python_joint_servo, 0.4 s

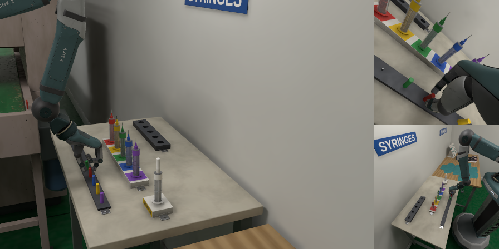R joints 23 61 140 -57 0, 377 -121 42, 0 0 -100, 92 -40 0, 6, tips 15 32 125, 16 61 126, 6 44 74. Torso joints 799. Base. Camera -145 -1120 597, 64 69 -34, 74 -67 3
arm.servo_j([0.409, 1.059, 2.439, -0.998, 0.002])
arm.gripper.move(0.006)
arm.move_thumb(0.015, 0.032, 0.125)
arm.move_index(0.016, 0.061, 0.126)
arm.move_middle(0.006, 0.044, 0.074)
torso.move(0.799)
base.move(0.000, 0.000, 0.000)

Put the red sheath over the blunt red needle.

arm.servo_j([0.409, 1.068, 2.433, -1.003, 0.002])
arm.gripper.move(0.000)
arm.move_thumb(0.015, 0.037, 0.125)
arm.move_index(0.016, 0.054, 0.125)
arm.move_middle(0.006, 0.044, 0.073)
